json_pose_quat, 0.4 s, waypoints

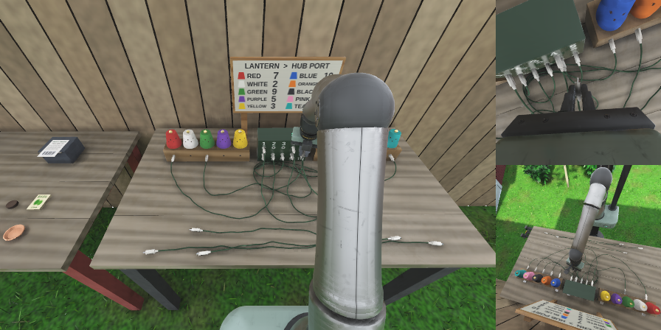R 636 -68 132, 25 -7 -97, -26 -97 1, 12. Base. Head 0 46. Camera 13 150 703, 70 0 -72, 0 -100 0
{"arm": {"position": [0.636, -0.068, 0.132], "rotation": [0.020, 0.983, -0.129, 0.127], "gripper": 0.012}, "base": [0.000, 0.000, 0.000], "head": [0.000, 0.799]}

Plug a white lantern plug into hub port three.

{"arm": {"position": [0.676, -0.005, 0.106], "rotation": [0.002, 0.991, -0.015, 0.129], "gripper": 0.000}}
